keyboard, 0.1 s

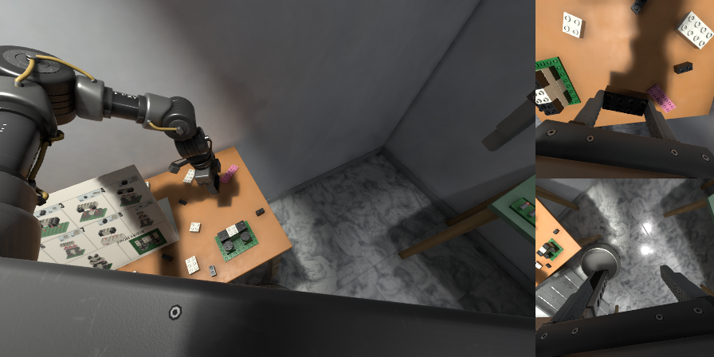R 381 218 213, 0 100 0, 100 0 8, 110. L -188 627 396, 8 100 1, -9 0 100, 62. Camera 739, 0 83 55, 100 0 0

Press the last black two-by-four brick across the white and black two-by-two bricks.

L> d8 r1 s15 e7 x10
